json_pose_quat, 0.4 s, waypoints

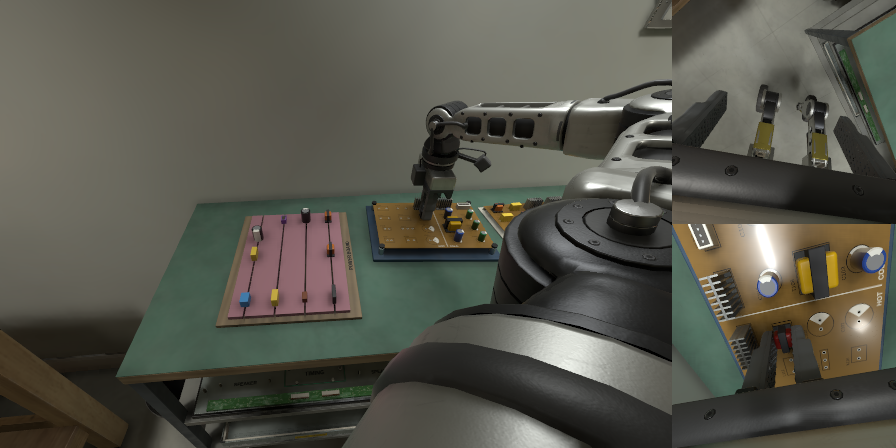R 280 -607 870, 0 0 -100, -64 77 0, 17. L 388 113 1022, 0 0 -100, 0 -100 0, 110. Base. Head -50 40. Camera 95 -65 1274, 49 -59 -64, -77 -64 0
{"right": {"position": [0.280, -0.607, 0.870], "rotation": [0.000, -0.342, 0.940, -0.002], "gripper": 0.017}, "left": {"position": [0.388, 0.113, 1.022], "rotation": [0.000, 1.000, 0.001, 0.000], "gripper": 0.110}, "base": [0.000, 0.000, 0.000], "head": [-0.874, 0.691]}

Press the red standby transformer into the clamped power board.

{"right": {"position": [0.280, -0.607, 0.860], "gripper": 0.000}}
